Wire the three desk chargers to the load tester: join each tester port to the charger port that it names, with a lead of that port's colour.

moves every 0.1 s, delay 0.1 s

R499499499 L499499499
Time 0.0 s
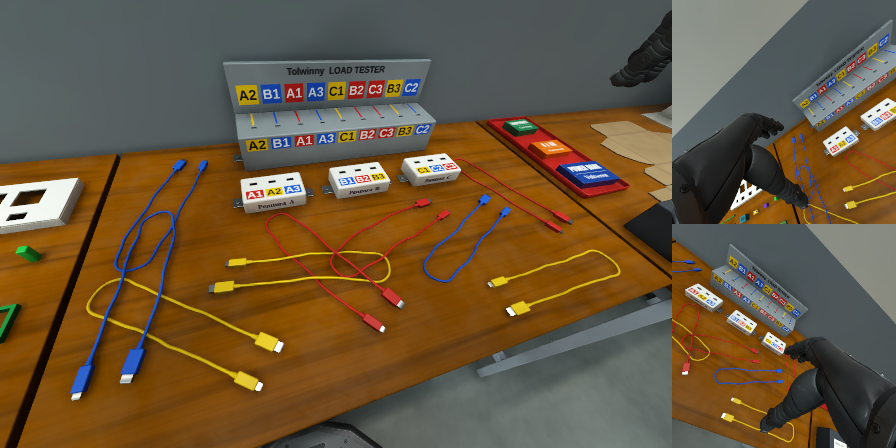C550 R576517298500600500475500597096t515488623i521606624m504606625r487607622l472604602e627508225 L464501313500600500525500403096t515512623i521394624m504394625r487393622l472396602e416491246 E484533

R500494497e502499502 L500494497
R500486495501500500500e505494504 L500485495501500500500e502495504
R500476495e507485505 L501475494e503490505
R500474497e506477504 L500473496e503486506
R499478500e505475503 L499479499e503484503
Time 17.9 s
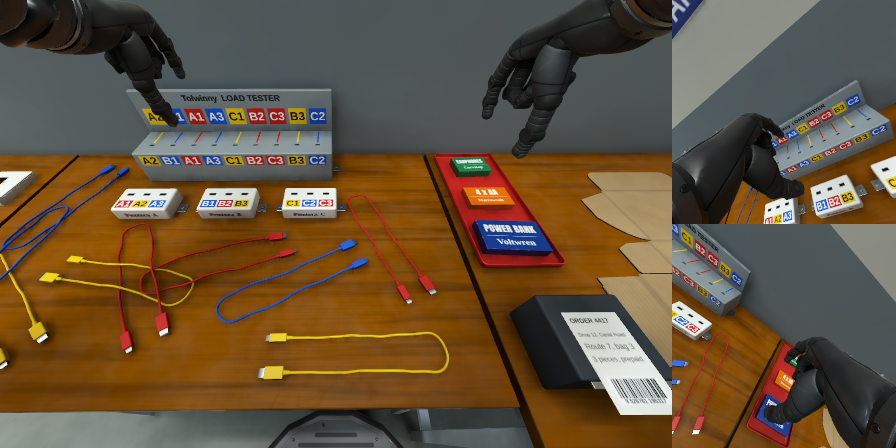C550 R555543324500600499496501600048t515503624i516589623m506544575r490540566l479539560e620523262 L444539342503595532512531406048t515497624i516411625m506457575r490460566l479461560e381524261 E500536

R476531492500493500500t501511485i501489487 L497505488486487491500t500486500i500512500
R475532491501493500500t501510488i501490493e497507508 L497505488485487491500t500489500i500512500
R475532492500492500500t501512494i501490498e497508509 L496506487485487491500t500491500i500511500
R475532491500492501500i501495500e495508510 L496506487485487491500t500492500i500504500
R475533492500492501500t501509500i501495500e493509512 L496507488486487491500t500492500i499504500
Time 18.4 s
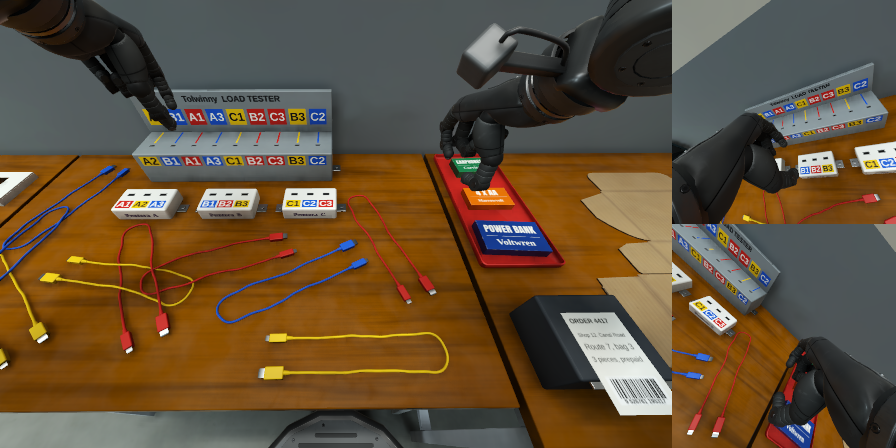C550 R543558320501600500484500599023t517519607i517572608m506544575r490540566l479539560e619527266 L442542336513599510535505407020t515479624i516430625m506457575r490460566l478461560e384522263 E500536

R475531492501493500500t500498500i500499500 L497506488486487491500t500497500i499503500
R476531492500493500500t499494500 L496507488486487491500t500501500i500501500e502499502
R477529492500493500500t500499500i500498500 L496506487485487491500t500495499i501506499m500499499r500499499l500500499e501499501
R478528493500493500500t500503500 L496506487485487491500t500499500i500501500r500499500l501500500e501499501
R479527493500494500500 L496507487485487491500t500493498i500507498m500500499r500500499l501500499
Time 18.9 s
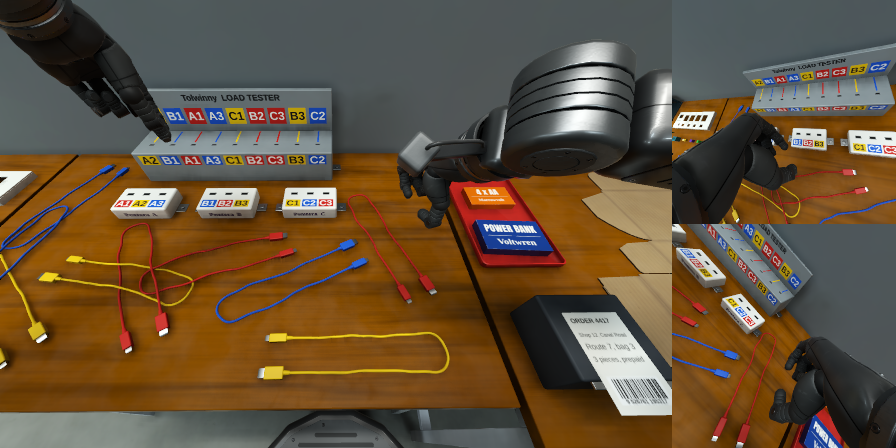C550 R532574317500600500472500596019t516522607i517568608m506544575r490540566l479539560e615530272 L441546330528596491553477418013t515473624i516434625m506457574r490460566l478461560e385521264 E500536

R480527493500494500500t500505500 L496507488486487491500t499501500i499499500
R481525493500494501500t500503499i500496499m500500499r500501499l500500499 L496507487486487491500t500497499i500503499
R481524493500494501500t500499500i500499500r500501500 L496507487486487491500t501492498i501507498m500500498r500499498l500500498
R482523494500495500500t500499500i500499500 L496507487486487491500t502485496i503515496m500500497r500500497l500500497
R483522494500495500500t501501500i500501500m500500501r500500501l501500500 L496507487486487491500t499504501i499495501m500500499r500500499l500500499
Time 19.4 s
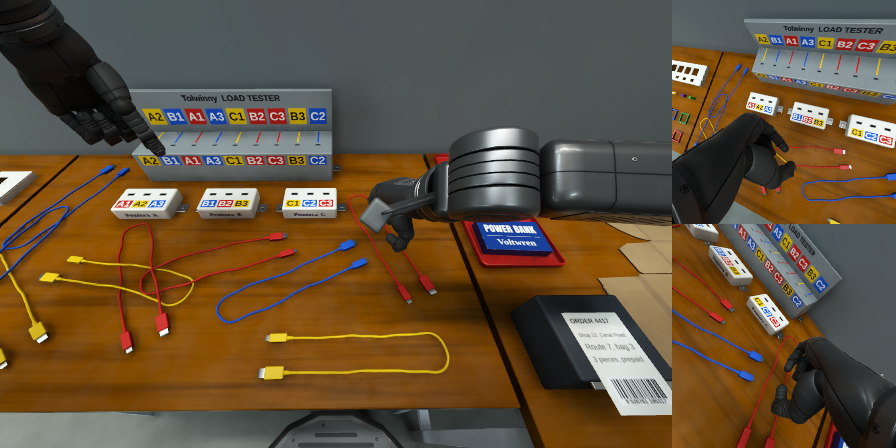C550 R522587314500600500463500593011t517528606i518564607m506544574r490540565l478539559e610536279 L440549324546586477563451440004t515467623i516440624m506457573r490460565l479461558e384523264 E500536

R484521495501495500500 L497507487486488491500t499509503i498491503m500500502r500500502l500500502
R487518495501496500500 L497506488487489492500r500500502l500500502
R490513496500497500500 L498505490489491494500m500500502r500500502l500500502
R494507497500498501500 L498503493493493496500i500499500
hold
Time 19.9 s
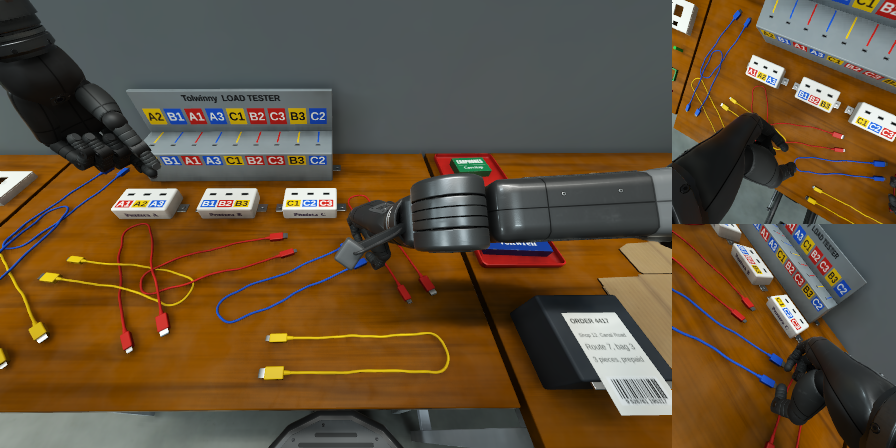C550 R515596312501600500456500590011t518529606i518565608m506544575r490540566l479539559e605541284 L439552318562573470564432466009t515471625i515436626m506457574r490460565l478461559e382527263 E500536

R500500499 L501500497499499499500
hold
L501499499
hold
hold
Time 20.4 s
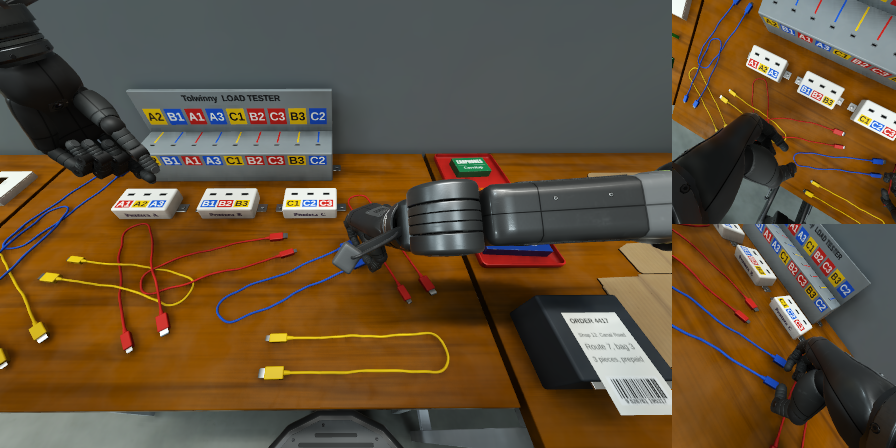C550 R514597312500600500455500589011t518529606i518565608m506544575r490540566l479539559e604542284 L438553317564571470564429470010t515471625i515436625m506457574r490460566l478461559e381527263 E500536

hold
hold
L502498499
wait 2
L501499498
hold
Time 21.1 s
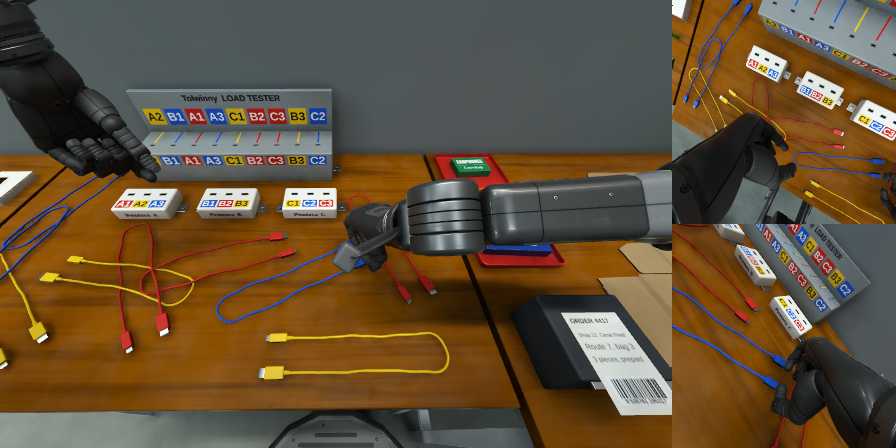C550 R514597312500600500455500589011t518529606i518565608m506544575r490540566l479539559e604542284 L439553317564571470564429470010t515471625i515436625m506457574r490460566l478461559e381527263 E500536

R501499499
R501502500
R502510500e501503500
R502518500
R502520500500499499500
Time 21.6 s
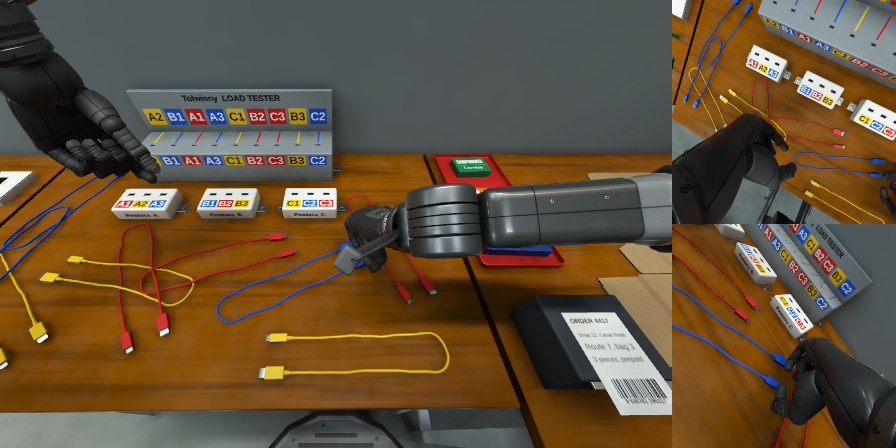C550 R514600312500600500455500589011t518529606i518565608m506544575r490540566l479539559e605542284 L439553317564571470564429470010t515471625i515436625m506457574r490460566l478461559e381527263 E500536

R501518499
R501514499
R501511499
hold
hold
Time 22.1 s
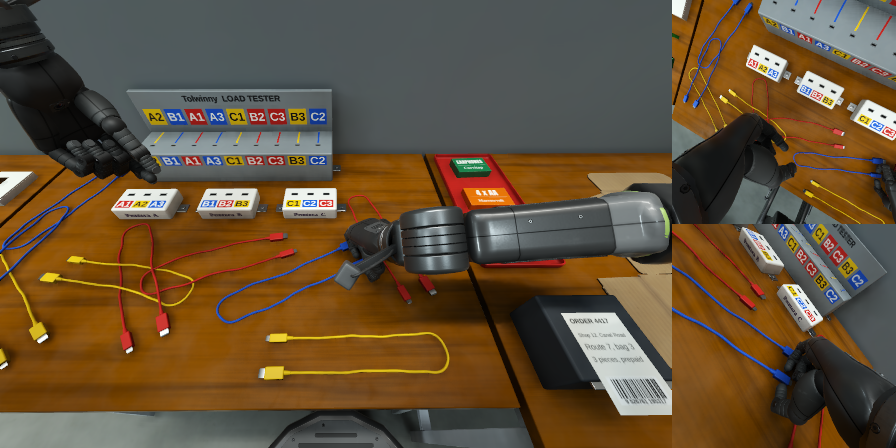C550 R514607312501600500454500589011t518529606i518565607m506544575r490540566l479539559e604547285 L439553317564571470564429470010t515471625i515436625m506457574r490460566l478461559e381527263 E500536

hold
R500500499
R500501499t500503500i500498500
Rt500505500i501495500
hold
Ri500496501
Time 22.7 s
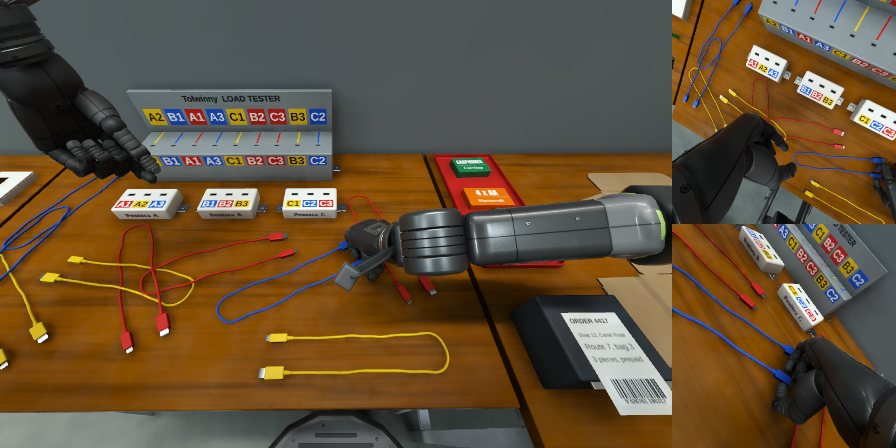C550 R514608313501600500454500589008t518531606i518563607m506544575r490540566l479539559e604547285 L439553317564571470564429470010t515471625i515436625m506457574r490460566l478461559e381527263 E500536

Ri500496501
Rt500501500i500496501
Rt499500500i500499500
Rt500502498i500497498m500500499r500500499
Rt501506496i501494496m500500497r500500497l500500497
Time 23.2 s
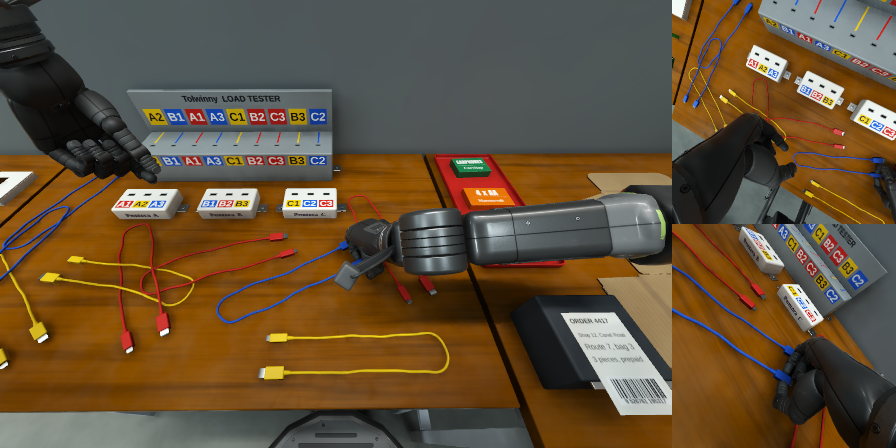C550 R514608313501600500454500589003t517533607i518559608m506544575r490540566l479539559e604547285 L439553317564571470564429470010t515471625i515436625m506457574r490460566l478461559e381527263 E500536

Rt501509495i501492495
Rt501508496m500500497r500500497
R501496499t501509496i502491496m500500497r500500497l501501498
R501490499m500500497l501501498
R501481499m500500497r500500497l501501498
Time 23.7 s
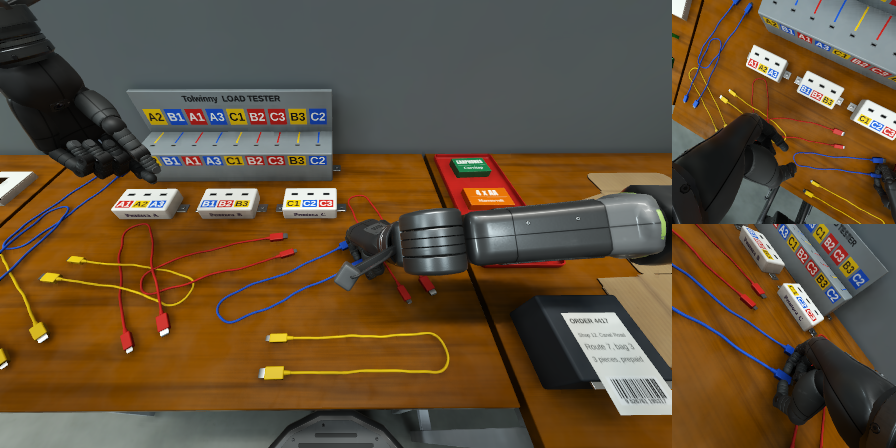C550 R514607312501600500454501589002t518534606i519558607m506544570r490540562l479540556e604547285 L439553317564571470564429470010t515471625i515436625m506457574r490460566l478461559e381527263 E500536

R500474500501501501500m500500497r500500497l500500498
R498465502500503503500e501480497
R495460504500506506500i501491495m500500497r500501497l500500498e500479497 L502499499
R492462509500510510500 L508499500
R489472511500513513500m500500497l500501498 L517499501
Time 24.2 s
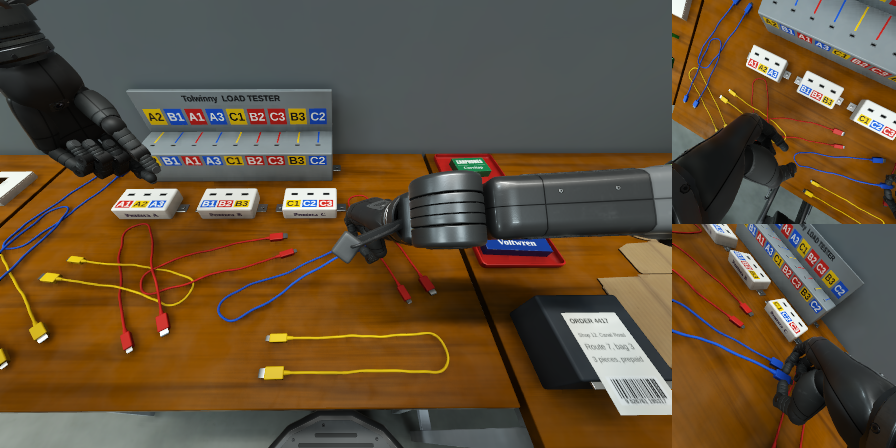C550 R513593314496600500459498591002t518534606i519558607m506544566r490541558l479540553e605540284 L439553317564571470564429470010t515471625i515436625m506457574r490460566l478461559e381527263 E500536

R488479513499516515500 L527499502
R487481514499517515500m500501498r500501499 L533499502e514492514
R487481513500516515500 L539499502e517489515
R486482513500516515500 L542498502
R486481512501516516500r499501499 L543499503
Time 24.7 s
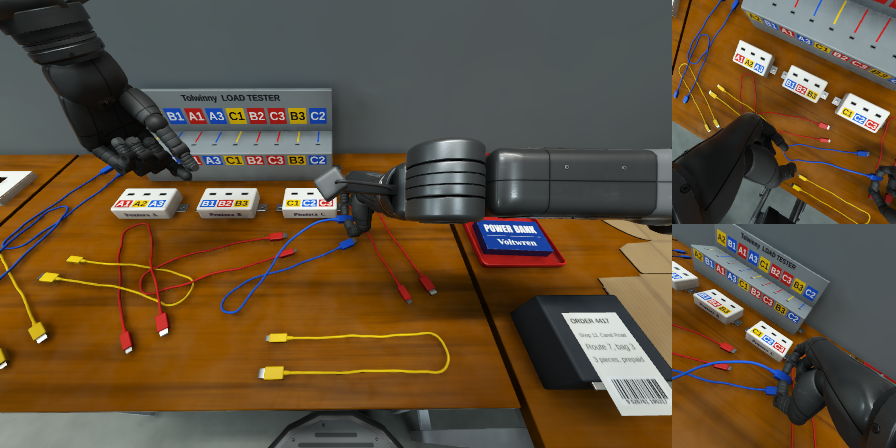C550 R506583320473596504485492599002t518534606i519558607m506545563r490542556l478541551e602540285 L453553318564571470564429470010t515471625i515436625m506457574r490460566l478461559e386524268 E500536

R486482512500516516500 L542499503
R486482512500516516500 L539501505
R486482513500516515500e487502508 L536501506
R486482512500516515500e485500508 L533503509
R486482512500516515500e484500508 L529505511
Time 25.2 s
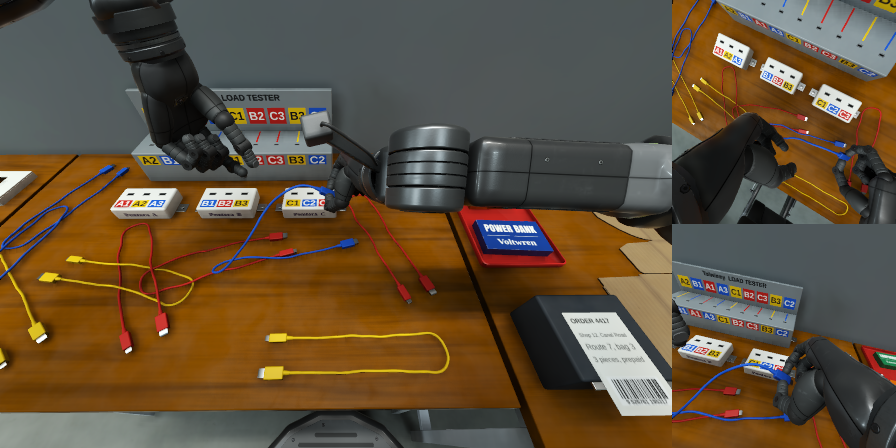C550 R498574327451586514514492599002t518534606i519558607m506545563r490542556l478541551e597541288 L471553321564571470564429470010t515471625i515436625m506457574r490460566l478461559e397520277 E500536

R486482512500516516500 L524507513
R486483511500516515500 L519507513
R488486509500513512500 L514506512
R490488507500510509500 L510504509
R494493504500506506500 L506502505
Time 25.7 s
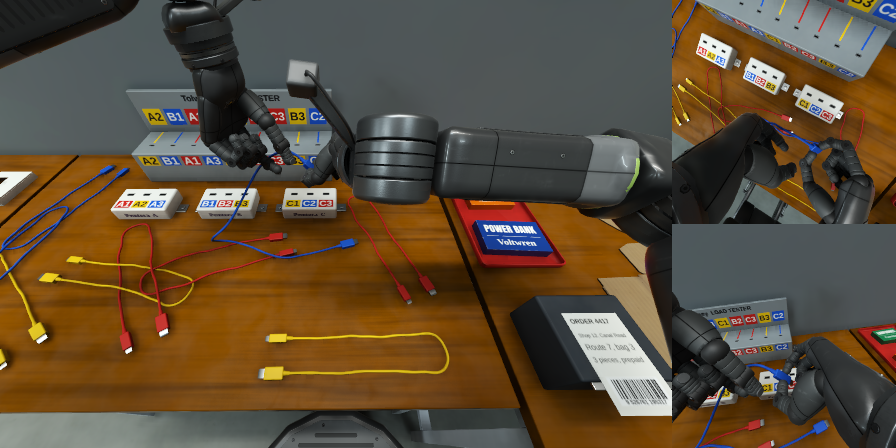C550 R491567333438573527538498592002t518534606i519558607m506545563r490542556l478541551e590542292 L481557327564571470564429470010t515471625i515436625m506457574r490460566l478461559e407520284 E500536

R498496501 L503500501
R500498499501501501500
L501499499
hold
hold
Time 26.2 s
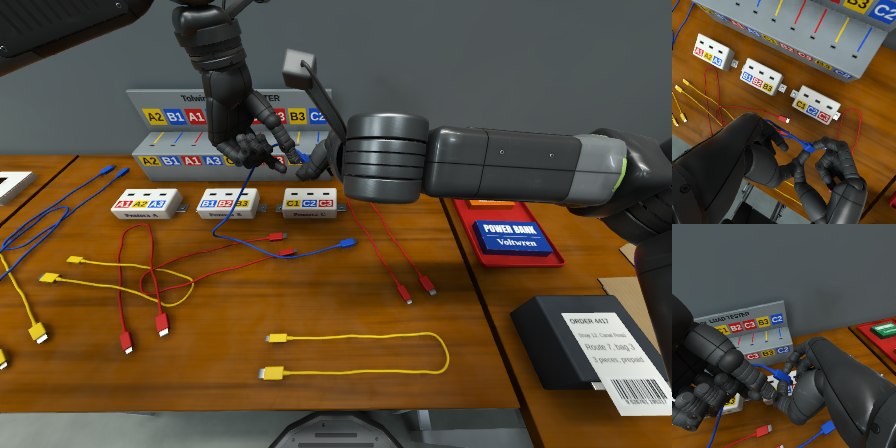C550 R490565334436571530542499591002t518534606i519558607m506545563r490542556l478541551e587543294 L483558328564571470564429470010t515471625i515436625m506457574r490460566l478461559e408521285 E500536

R500499499
hold
Rt501508497r500501500 L503500502500499500500t500498500i500501500
Rt501507497i501492496 L507502507499498500500
L510504511499497501500
Rt501506497i501493496 L511504512499497501500
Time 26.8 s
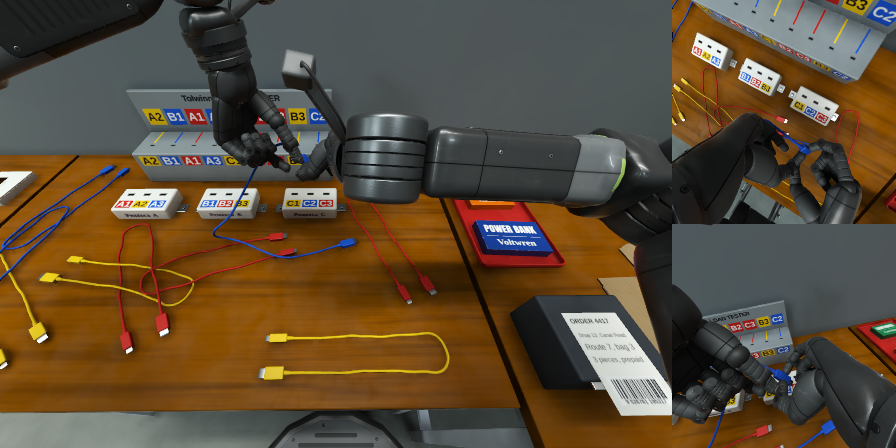C550 R490565334436571530542499591002t518534606i519558608m506545563r490543556l478541551e587543294 L484558330565570470564429471008t515470625i515437625m506457574r490460566l478461559e410521286 E500536

L510503511
L509503509
Ri501494497 L506502506
hold
Rt500506498
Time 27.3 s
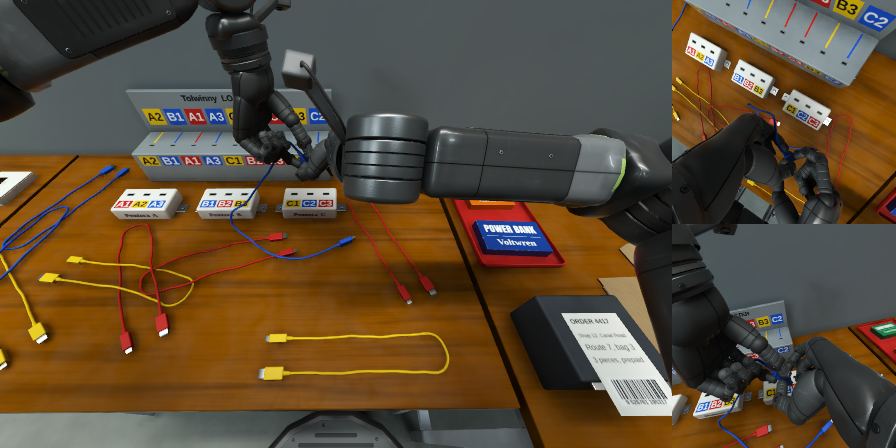C550 R490565334436571530542499591002t519534606i518558607m506545563r490543556l478541551e587543293 L488560335565571471566429473008t515469625i515437625m506457574r490460566l478461559e416522289 E500536

hold
Lt500494500i500505500
hold
Lt500494500i501505500
Lt500494500i501505500
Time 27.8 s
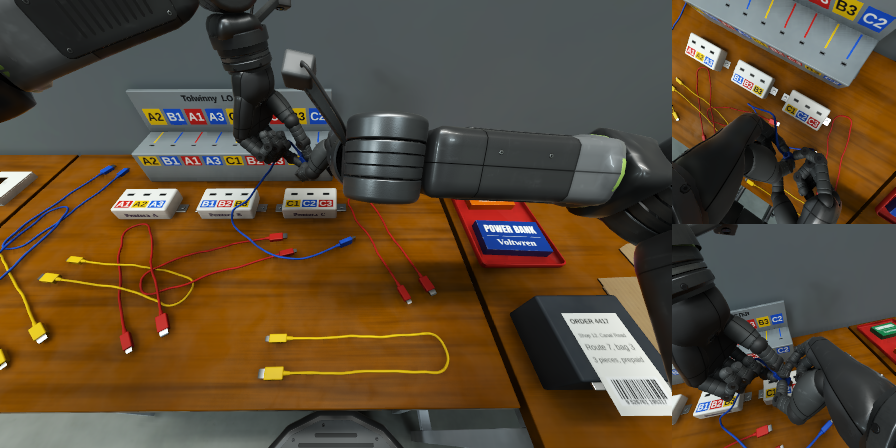C550 R490565334436571530542499591002t519534606i518558608m506545563r490543556l478541551e587543293 L488560335565571471566429473001t515465625i516441626m506457574r490460566l478461559e416522289 E500536

Lt500494500i501505500
Lt500496499i500503499
Lt500490497i501510497m500500499r500500499l501500499
Lt501485495i502515495m500500497r500500497l501500497
Rt500503499i501497499 Lt501484495i502516495
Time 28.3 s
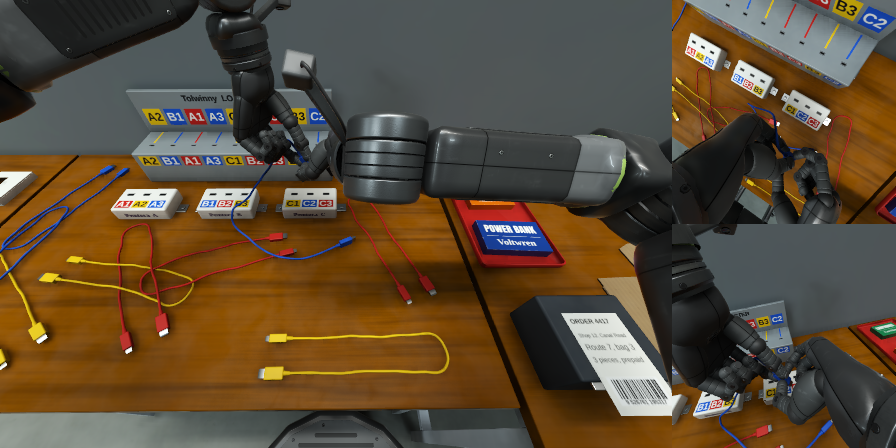C550 R490565334436571530542499591002t518534606i518558608m506545563r490543556l478541551e587543293 L488560335565571472566429473000t515462625i516443626m506457574r490460565l479461559e416522289 E500536

Rt500501500i500499500 Lm500500497r500500497l501500497
Rt500499500i500501500 Lm500500497r500500497l501499497
Rt500498500i500502500 Li503515494m500500497
Rt500497500i500503500 Lm500500497r500500497l500500498
Rt500497500i499503500 Lm500500497r500499497l500500498
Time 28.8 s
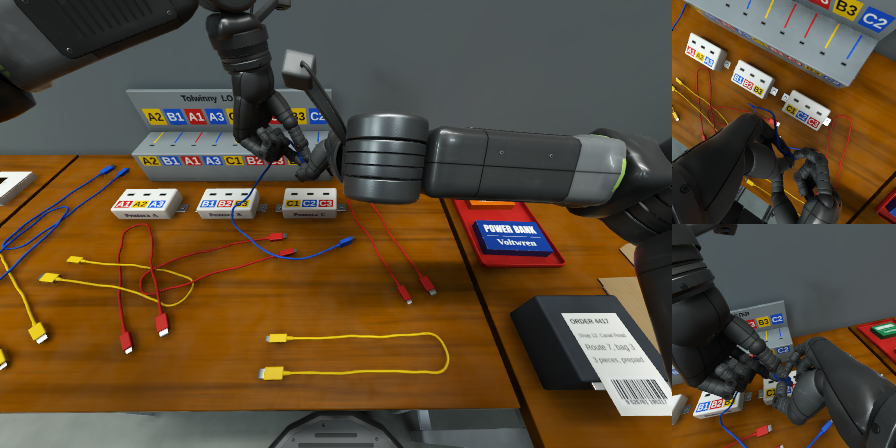C550 R490565334436571530542499591005t518532607i518560608m506545563r490543556l478541551e587543293 L488560335565571472566429473000t515462625i516443626m506456569r490460561l479460554e416522289 E500536

Rt500493501i499508500m500499504r500498503l500499501
Rt499495500m500498507r500497504l501498505 Li502515495m500500497r500499498l500499498
Rm500498508r500498507
Rm500500506l500499503 Lm500499497r500499498
R503497497m500501505r500500504l500500502
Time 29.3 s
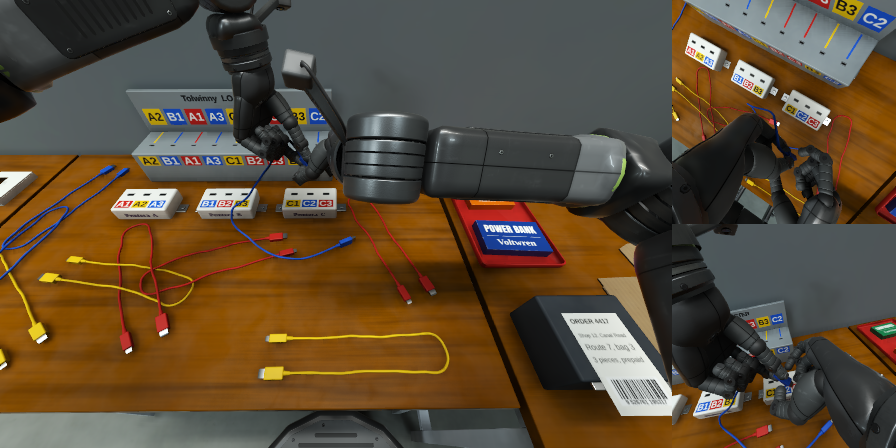C550 R490565334436571530542499591014t517526607i517568608m506542570r490540562l479539556e587543293 L488560335565571471566429473000t514462625i517443626m507456565r490459557l479460552e416522289 E500536

R508494495l500500502 Lr499499499l500499499
R515493493r500500502
R519495491r500500502l501500502e519496491
R519499490e519499491 Lr500499499
R516502491l500500502
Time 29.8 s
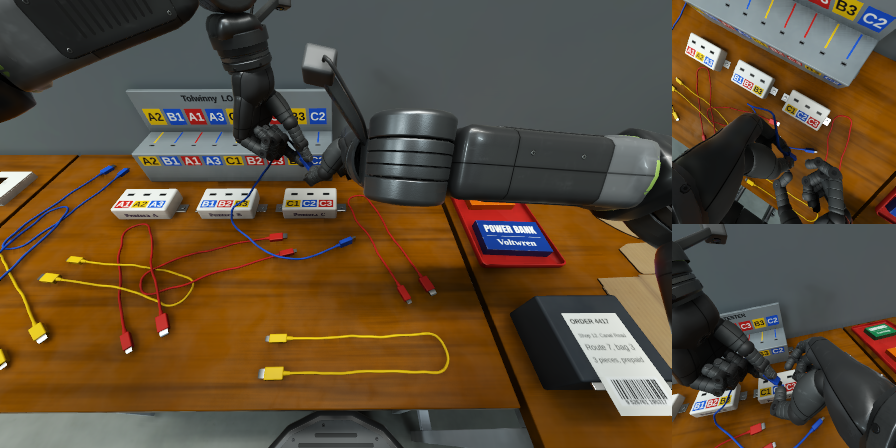C550 R495564332436571531542499591015t517526607i517568608m506544574r490540566l479539558e592542291 L488560335565571471566429473000t514462625i517443626m507455563r490458556l478459551e416522289 E500536

R511504494l500500501
R506502497
hold
hold
hold
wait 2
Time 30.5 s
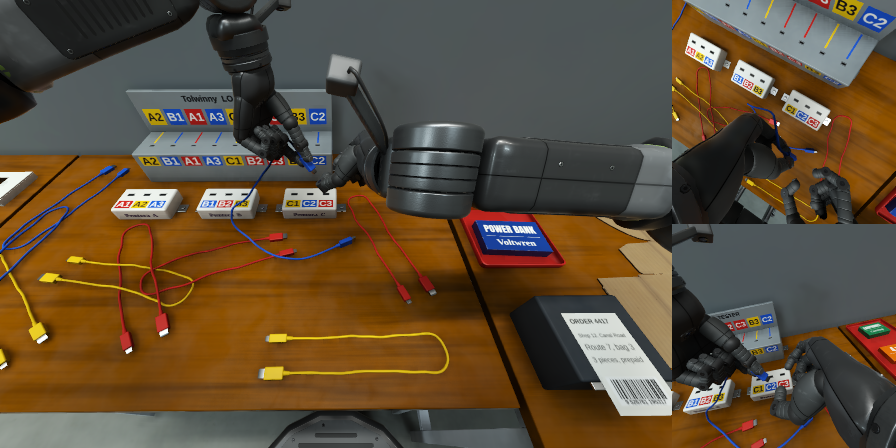C550 R499565330436571530542499591015t517526607i517568608m506544574r490540566l478539560e596543289 L488560335565571471566429473000t514462625i517443626m507455563r490457556l478459551e416522289 E500536

R499499499
hold
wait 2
R502503498500497497500t500503500i500497500 L491497499e496497497
R503507498500493494500t500503499i500497499 L483496499
R504511498500490490500t500502500i500498500 L479495499
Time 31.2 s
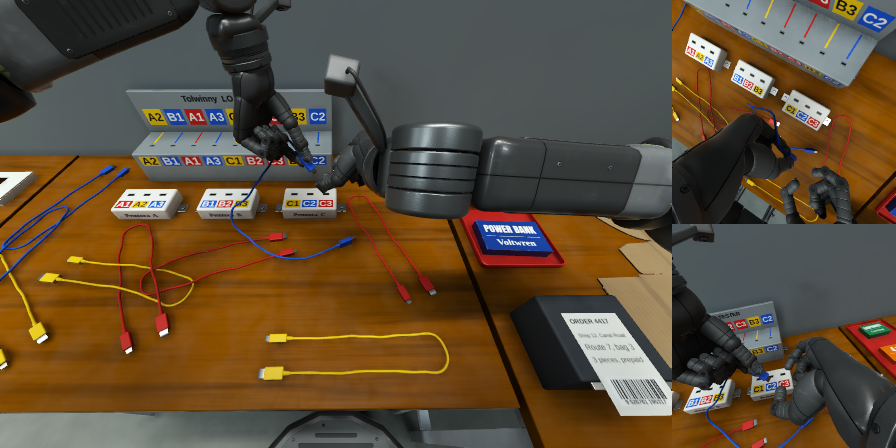C550 R499565330437571530542499591014t517526607i517568608m506544574r490540566l478539560e596543289 L487560335565571471566429473000t514462625i517443626m507455563r490457556l478459551e415522289 E500536

R504512497500487488500t500501499i500498499 L482497498
R505514497500486487500t500503499i500496499m500500498r500500498l500500498 L489498499
R506514498500486487500t500499500i500499500m499500500r500499500l501500500
R506515498500486486500t500499501i500501501m500500501r500500501e506496496
R505515497500485486500r500500501l500500501e504495497
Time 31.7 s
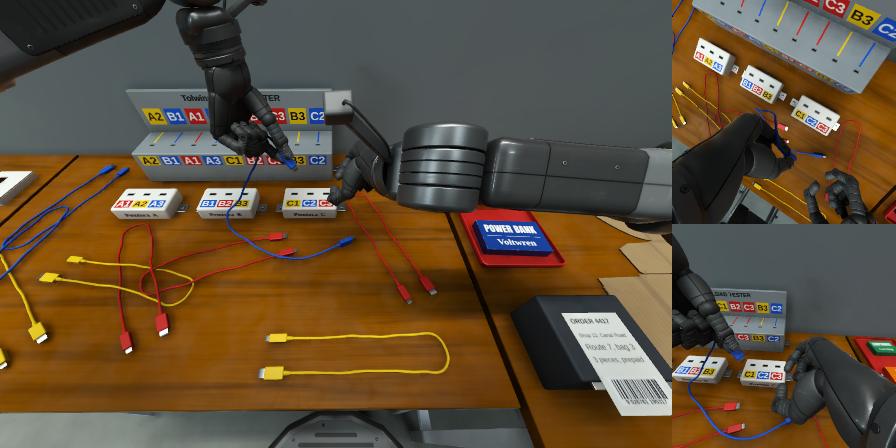C550 R501572329447583517521493597009t517530606i518563607m506544573r490540565l479539558e600543287 L480559335565571472565429473000t514462625i517443626m507455563r490457556l478459551e411521286 E500536

R505515496500485486500e504495497
R505516496500485486500
R505515497501486486500
R504517497501485486500
R504517497500485486500
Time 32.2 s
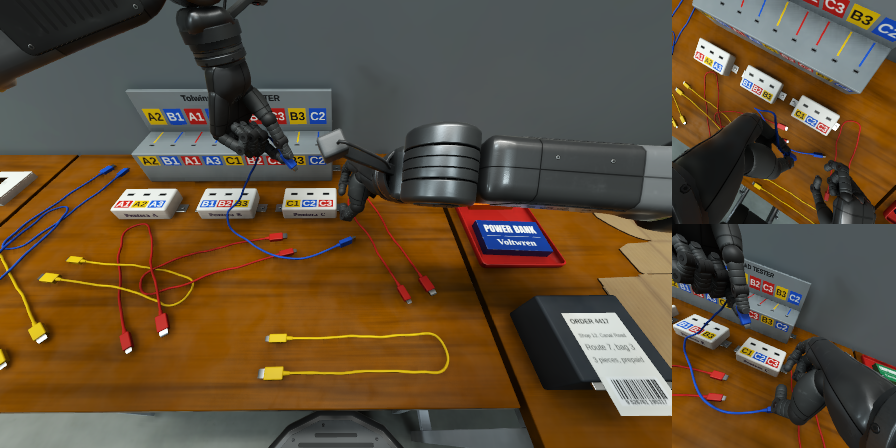C550 R505581327464593507495491600011t517528607i518565608m506544574r490540566l478539559e601541286 L480559335565571472566429473000t514462625i517443626m507455563r490457556l478459551e411521286 E500536

R504518497500485486500
R505520497500486486500
R505521496501486487500
R504522496500486487500
R504520496500488488500e495499503
